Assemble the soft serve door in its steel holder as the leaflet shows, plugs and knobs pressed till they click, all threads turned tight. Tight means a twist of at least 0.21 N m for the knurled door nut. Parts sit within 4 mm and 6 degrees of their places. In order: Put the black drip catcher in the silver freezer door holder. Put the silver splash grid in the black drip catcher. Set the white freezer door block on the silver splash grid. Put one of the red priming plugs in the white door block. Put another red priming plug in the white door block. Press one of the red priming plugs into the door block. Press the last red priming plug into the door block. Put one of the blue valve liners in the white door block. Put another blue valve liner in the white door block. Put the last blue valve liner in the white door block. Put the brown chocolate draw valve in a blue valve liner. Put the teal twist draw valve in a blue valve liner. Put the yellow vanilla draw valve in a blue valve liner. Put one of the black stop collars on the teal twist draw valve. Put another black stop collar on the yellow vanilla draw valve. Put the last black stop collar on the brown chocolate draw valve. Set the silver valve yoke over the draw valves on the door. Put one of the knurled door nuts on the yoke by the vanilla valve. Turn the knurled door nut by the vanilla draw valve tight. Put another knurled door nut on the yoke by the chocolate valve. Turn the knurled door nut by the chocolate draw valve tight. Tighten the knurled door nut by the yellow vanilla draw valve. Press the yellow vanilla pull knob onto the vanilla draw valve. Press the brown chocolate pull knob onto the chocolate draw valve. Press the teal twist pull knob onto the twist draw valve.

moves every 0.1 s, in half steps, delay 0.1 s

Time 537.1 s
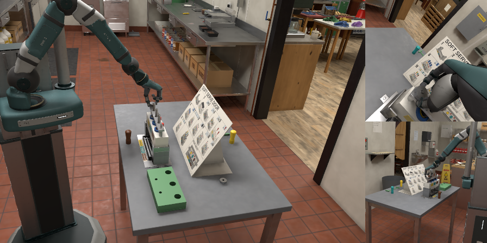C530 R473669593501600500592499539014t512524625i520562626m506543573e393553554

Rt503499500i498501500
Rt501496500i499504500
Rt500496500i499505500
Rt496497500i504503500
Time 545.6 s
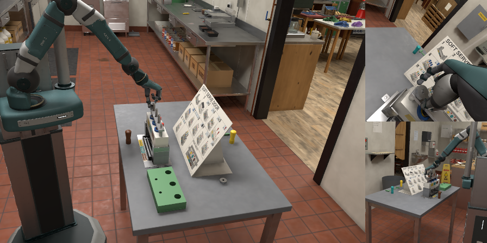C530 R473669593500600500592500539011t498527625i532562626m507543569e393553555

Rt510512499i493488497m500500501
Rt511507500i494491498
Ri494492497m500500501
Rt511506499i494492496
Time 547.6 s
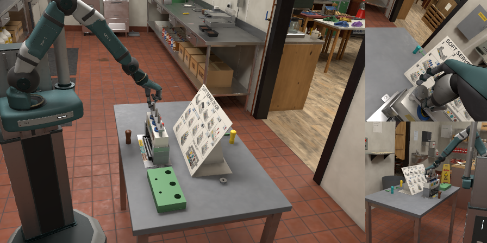C530 R473669593500600500592500539008t498529625i532560626m507544571e393553555

Rt509511499i493488497
Rt510506500i494491497
Rt511506500i494492497
Rt512506499i493492496
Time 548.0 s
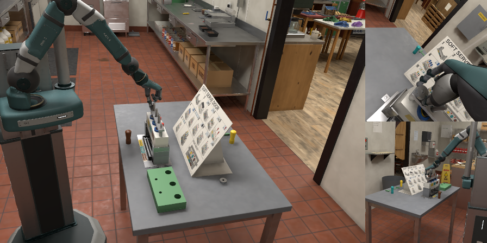C530 R473669593500600500592500539005t501532625i529558626m507544571e393553555

Rt513507498i493492496
Rt513508498i493492496
Rt513509497i493491496
Rt512511497i493490496
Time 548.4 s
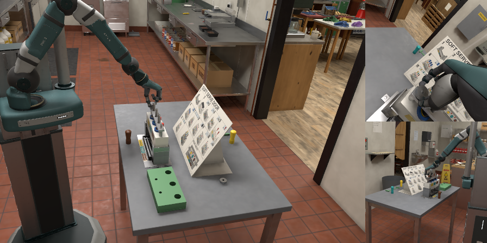C530 R473669593500600500592500539011t507527625i523563626m507544571e393553555

Rt510512497i495489497
Rt508512497
Rt503498500i498502500
Rt502495500i499504500
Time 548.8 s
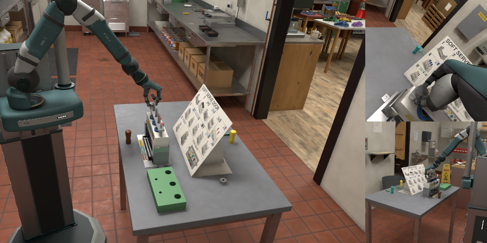C530 R473669593500600500592500539014t515525625i515564626m507544571e393553555

Rt500496500i501504500
Rt493498500i507502500
Rt485503500i513498500
Rt483507500i516493500
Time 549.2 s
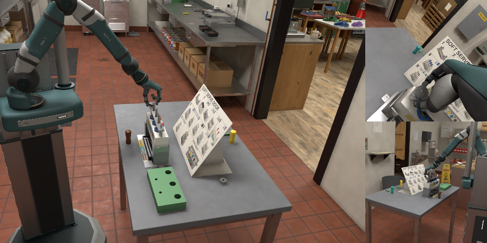C530 R473669593500600500592500539020t512521625i519568626m507544572e393553555

Rt488509500i510492500
Rt498510500i503491499
Rt506512499i495489497
Rt510512499i493488497
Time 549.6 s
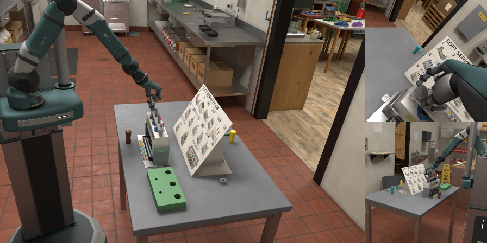C530 R473669593500600500592500539005t499531625i532559626m507544572e393553555

Rt511507500i494491498
Rt511506500i494491497
Rt511506499i493492496
Rt512507498i493492496
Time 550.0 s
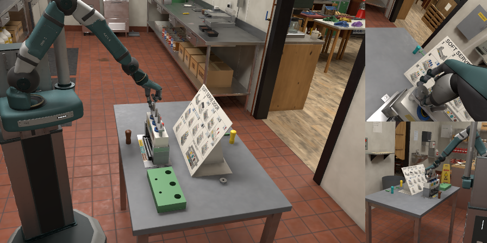C530 R473669593500600500592500539006t502530625i529559626m507544572e393553555

Rt512508498i492492496
Rt513509497i493491496
Rt512510497i493490496
Rt511512497
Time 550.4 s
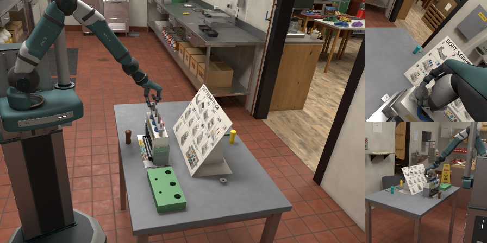C530 R473670593500600500592500539013t509526625i520563626m507544572e393553555

Ri498488497
Rt504499500i498501500
Rt503496500i499504500
Rt501496500i499504500
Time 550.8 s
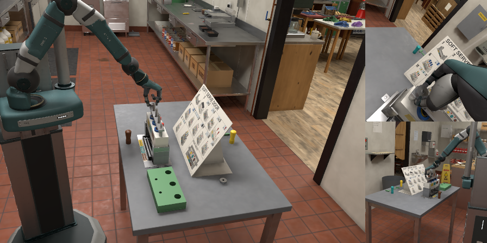C530 R473669593500600500592500539016t516524625i515565626m507544572e393553555

Rt496497500i504503500
Rt488501500i511499500
Rt483506500i516495500
Rt485508500i514492500
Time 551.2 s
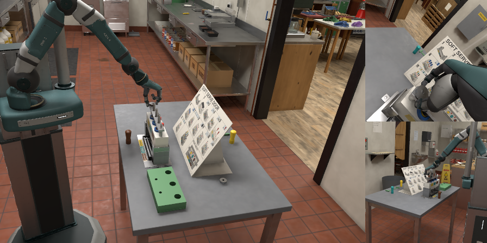C530 R473669593500600500592500539019t508522625i523567626m507544572e393553555

Rt494509499i506491499
Rt503511499i497489498
Rt509512499i493488497
Rt510507500i493491497
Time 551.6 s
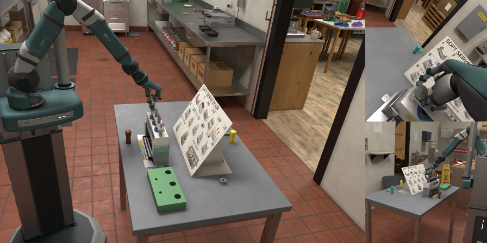C530 R473669593500600500592500539004t500532625i531558626m507544572e393553555

Rt510506500
Rt511506500i494492497
Rt511507499i493492497
Rt512508498i493492496
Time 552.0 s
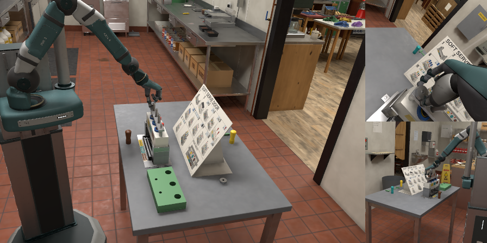C530 R473669593500600500592500539007t503530625i528559626m507544572e393553555

Rt512509497i492491496
Rt512510497i493490496
Rt512511497i494489496
Rt510512497i497489497
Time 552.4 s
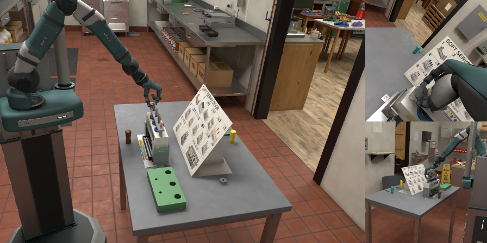C530 R473669593500600500592500539013t511526625i519563626m507544572e393553555

Rt505500500i497501500
Rt503497500i499503500
Rt502496500i499504500
Rt498497500i501503500
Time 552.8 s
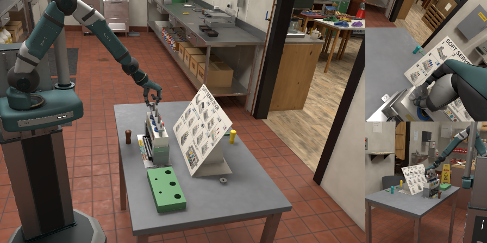C530 R473669593500600500592500539017t517523625i515566626m507544572e393553555

Rt491499500i508501500
Rt484504500i514496500
Rt483508499i515493499
Rt490509499i509492499
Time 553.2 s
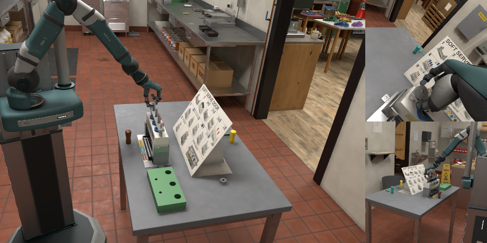C530 R473669593500600500592500539017t505523625i526566626m507544572e393553555

Rt499510500i501491499
Rt507511500i495489498
Rt510511499i493488497
Rt511507500i494491498
